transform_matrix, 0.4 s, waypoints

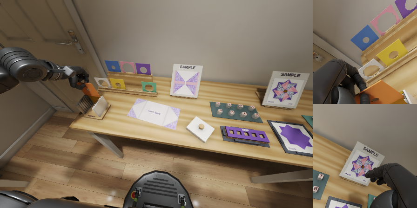R 422 -531 267, 0 0 -100, 95 -30 0, 96, tips 15 -12 123, 21 106 124, 4 106 125, -13 107 122, -28 104 102. L 478 409 160, 11 6 -99, -99 -2 -12, 0, tips 18 -39 106, 20 -52 108, 6 -45 63, -10 -43 56, -22 -42 51. Base. Camera 133 10 492, 63 9 -77, 13 -99 -2
right matrix: 0.297 0.955 0.002 0.422 0.955 -0.297 0.001 -0.531 0.002 0.001 -1.000 0.267; gripper: 0.096; thumb: 0.015 -0.012 0.123; index: 0.021 0.106 0.124; middle: 0.004 0.106 0.125; ring: -0.013 0.107 0.122; little: -0.028 0.104 0.102
left matrix: 0.027 -0.993 0.115 0.478 -0.998 -0.021 0.057 0.409 -0.055 -0.116 -0.992 0.160; gripper: 0.000; thumb: 0.018 -0.039 0.106; index: 0.020 -0.052 0.108; middle: 0.006 -0.045 0.063; ring: -0.010 -0.043 0.056; little: -0.022 -0.042 0.051
base: 0.000 0.000 0.000

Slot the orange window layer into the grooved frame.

right matrix: 0.297 0.955 0.001 0.422 0.955 -0.297 0.002 -0.531 0.002 0.000 -1.000 0.267
left matrix: 0.028 -0.993 0.115 0.478 -0.998 -0.021 0.056 0.409 -0.054 -0.117 -0.992 0.114; thumb: 0.019 -0.049 0.101; index: 0.021 -0.042 0.101; middle: 0.006 -0.044 0.063; little: -0.021 -0.042 0.051
base: 0.001 0.001 0.000
